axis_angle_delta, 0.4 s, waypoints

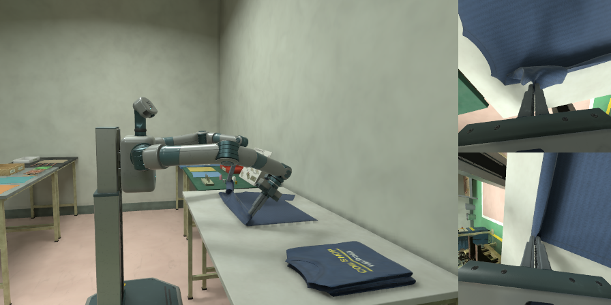R 583 -376 63, -62 0 -79, 79 0 -62, 4. L 600 135 131, -30 5 -95, -15 -99 0, 4. Base. Camera 96 -1785 520, 25 96 -11, 97 -25 1

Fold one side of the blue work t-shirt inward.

right position: 1.6 0.0 -1.3; rotation: -0.02 1.00 0.01 6.3; gripper: 0.0
left position: 4.4 0.2 -4.6; rotation: 0.14 0.50 -0.85 9.2; gripper: 0.6
